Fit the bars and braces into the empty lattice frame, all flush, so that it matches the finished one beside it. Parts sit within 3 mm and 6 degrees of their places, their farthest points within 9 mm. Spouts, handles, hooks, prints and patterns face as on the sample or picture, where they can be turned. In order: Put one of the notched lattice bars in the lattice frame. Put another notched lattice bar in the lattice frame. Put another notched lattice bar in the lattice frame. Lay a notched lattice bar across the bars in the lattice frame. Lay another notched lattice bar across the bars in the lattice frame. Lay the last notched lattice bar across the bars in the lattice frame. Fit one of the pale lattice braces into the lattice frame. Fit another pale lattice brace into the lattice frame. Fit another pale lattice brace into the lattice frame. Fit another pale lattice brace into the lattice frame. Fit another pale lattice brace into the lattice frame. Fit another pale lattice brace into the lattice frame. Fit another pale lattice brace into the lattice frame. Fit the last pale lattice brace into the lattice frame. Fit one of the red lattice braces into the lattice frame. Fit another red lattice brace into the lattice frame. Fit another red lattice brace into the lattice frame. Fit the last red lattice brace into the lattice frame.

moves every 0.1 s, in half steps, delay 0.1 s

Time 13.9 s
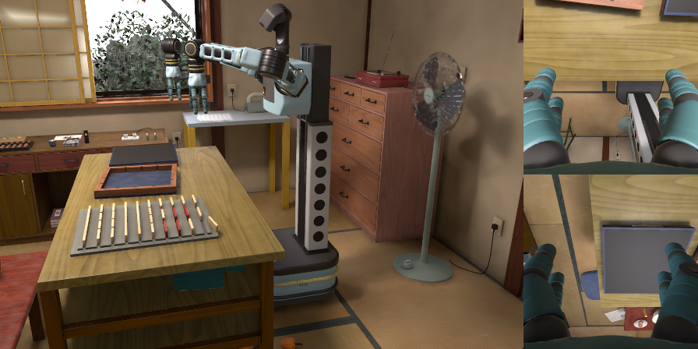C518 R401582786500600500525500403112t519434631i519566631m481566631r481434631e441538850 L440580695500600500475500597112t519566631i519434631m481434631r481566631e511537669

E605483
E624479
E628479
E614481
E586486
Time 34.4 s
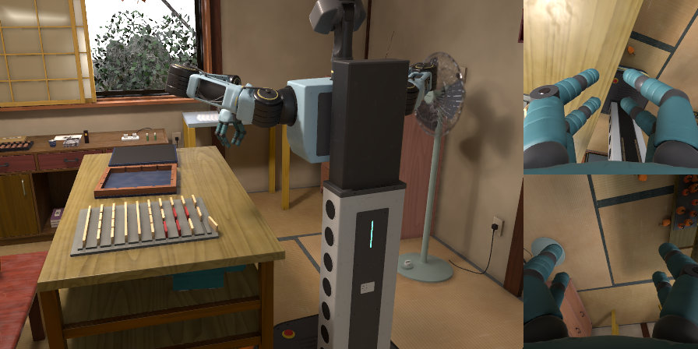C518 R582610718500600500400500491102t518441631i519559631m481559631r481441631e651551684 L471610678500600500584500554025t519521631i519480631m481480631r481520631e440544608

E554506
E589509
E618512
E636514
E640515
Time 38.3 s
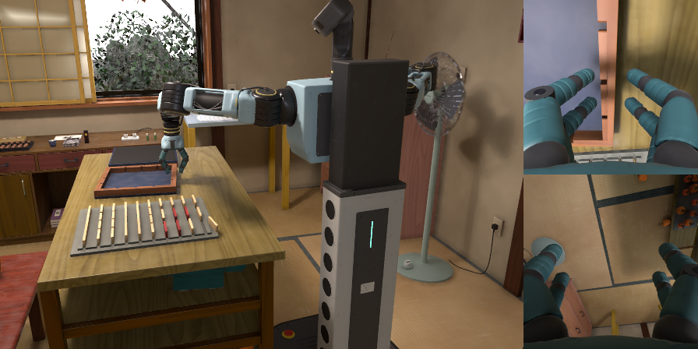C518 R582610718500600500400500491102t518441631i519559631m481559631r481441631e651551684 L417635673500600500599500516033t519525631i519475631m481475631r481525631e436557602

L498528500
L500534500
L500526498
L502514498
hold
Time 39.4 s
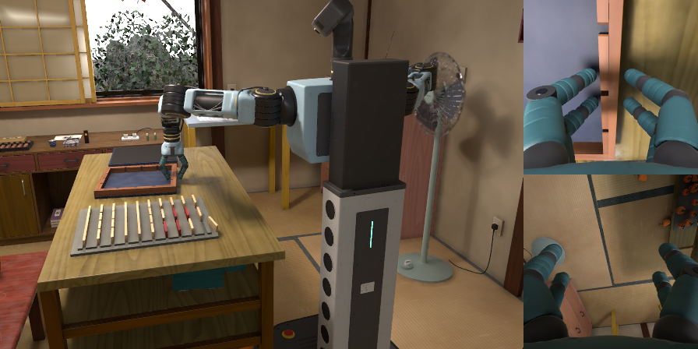C518 R582610718500600500400500491102t518441631i519559631m481559631r481441631e651551684 L416640673500600500599500516025t519520631i519479631m481479631r481522631e437559604

Lt500495500i500505500m500505500r500496500
Lt500495500i500505500m500505500r500496500
Lt500495500i500501500m500501500r500496500
Lt500500499i500499500r500496501
Lt500500499r500496500
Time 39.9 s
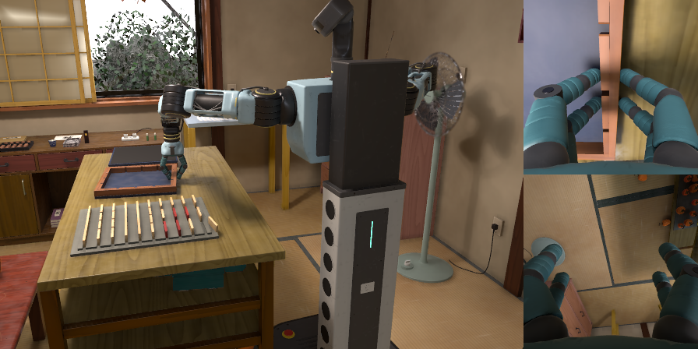C518 R582610718500600500400500491102t518441631i519559631m481559631r481441631e651551684 L416640673500600500599500516018t519516631i519482631m481482632r481516631e437559604

Lr500495500
Lt500493498i500511497m500511496r500491497
Lt500481491i500529486m500529485r500473485
Lt500471484i500542472m500543471r500460471
Lt500470481i500543467m500544466r500457466
Li500543468m500544467r500458467
Lt500471482
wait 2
L506496499
L512496497
L520496498500498500500
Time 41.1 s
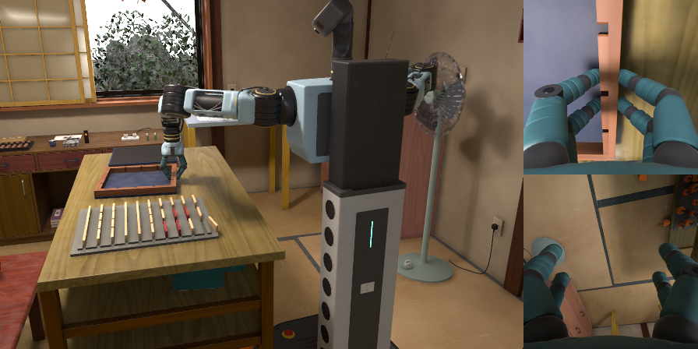C518 R582610718500600500400500491102t518441631i519559631m481559631r481441631e651551684 L417641673499600500599501516012t519513630i519484631m481484631r481513631e437559603

L532496497
L544496495500496500500
L556496494500496500500
L560496493500494500500
L562496493500494500500e500490498
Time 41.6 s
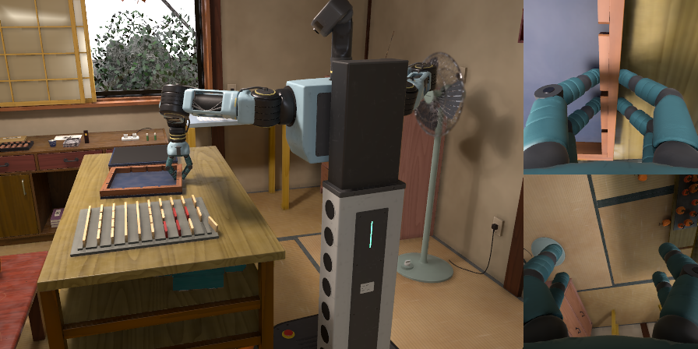C518 R582610718500600500400500491102t518441631i519559631m481559631r481441631e651551684 L424641672499600500598501518012t518513630i519485631m481484631r481512630e436558601

L562496495500494498500
L562496495500494498500
L562496493500494498500
L562496493500492500500
L558498494
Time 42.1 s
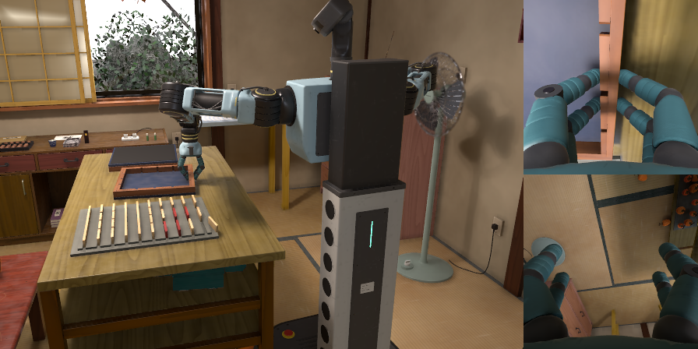C518 R582610718500600500400500491102t518441631i519559631m481559631r481441631e651551684 L435641672499600499598501521012t518513630i519485631m481484631r481512630e436557600

L554496495500494498500
L546496494500494498500r500460468
L536496496
L526496497
hold
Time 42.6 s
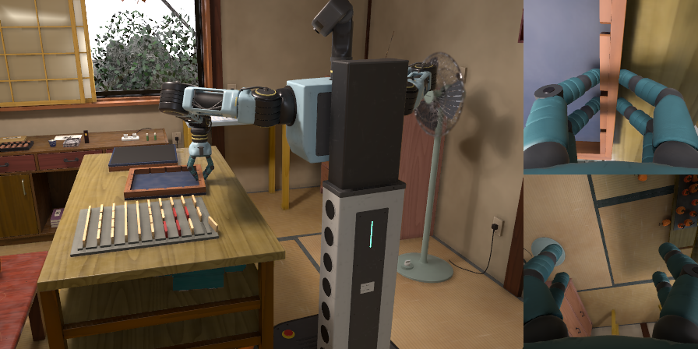C518 R582610718500600500400500491102t518441631i519559631m481559631r481441631e651551684 L443641671499600499597502523012t518513630i519485631m481483631r481512630e436557601

L512496497
hold
hold
hold
Lt500477488i500535478m500537477r500468478
Lt500492497i500513495m500514495r500488495
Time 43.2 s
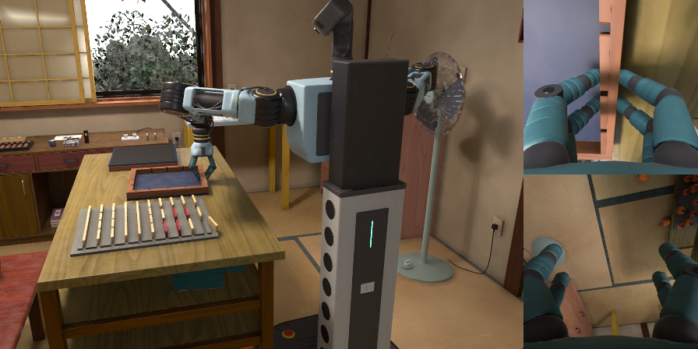C518 R582610718500600500400500491102t518441631i519559631m481559631r481441631e651551684 L444641671499600499597501523013t518513630i519484631m481483631r481512630e436557601

Lt500501500i500499500m500499500r500501500
Lt500503500i500497500m500497500r500503500
L502498498t500503500i500497500m500497500r500503500
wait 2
Lt500501500r500503500
Lt500502501r500504500
L502496498t500502501
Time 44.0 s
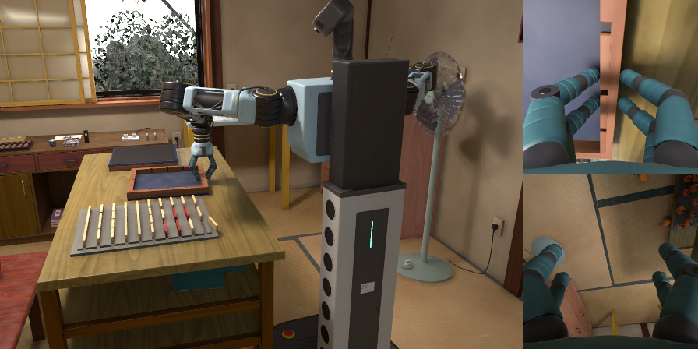C518 R582611718500600500400500491102t518441631i519559631m481559631r481441631e651551684 L444640671499600499597501524021t518518630i519480631m481479632r481517631e436557601

L502492498
L502486498t500501500i500499500
L500482498
L496474489
L489470476
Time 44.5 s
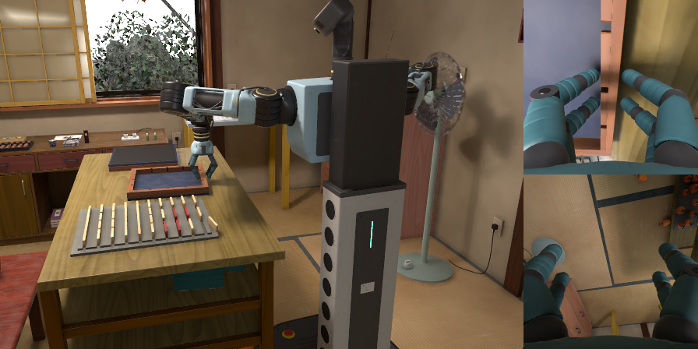C518 R582611718500600500400500491102t518441631i519559631m481559631r481441631e651551684 L444638671499600499597501524024t518520631i519480631m481479632r481520631e436556599

L475470450
L461476424
L452482400500498500500
L446488383
L447494374
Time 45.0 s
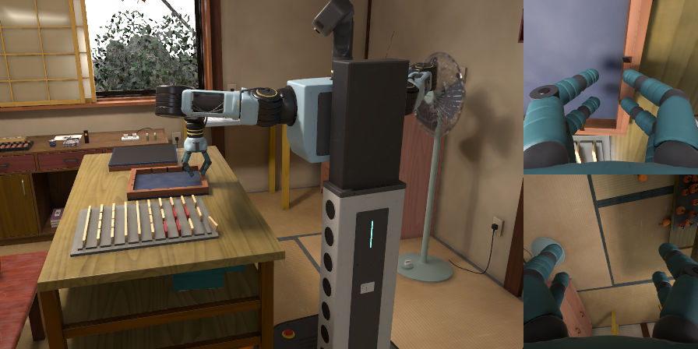C518 R582611718500600500400500491102t518441631i519559631m481559631r481441631e651551684 L437633658499600500597501524024t518520631i519480631m481479632r481520631e435559581

L448498370
L451500367
L455500366498498500500
L459500364
L462498363
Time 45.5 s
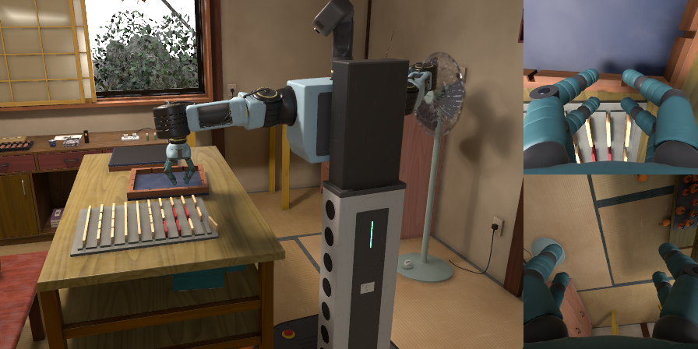C518 R582610718500600500400500491102t518441631i519559631m481559631r481441631e651551684 L427633631499600501597500525024t518520631i519480631m481479632r481520631e443568554

L466498362e574534404
L468500362498498500500
L473500363
L474502360e581512429
L479504365e581510438
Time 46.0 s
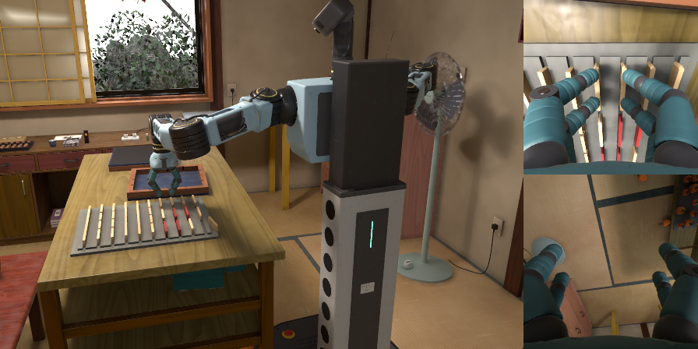C518 R582610718500600500400500491102t518441631i519559631m481559631r481441631e651551684 L420633603500600501596500526024t518520631i519480631m481479632r481520631e460573535

L483508373e573504450
L489510390e563500460
L493514409498498498500
L495514440
L498514462e514490491
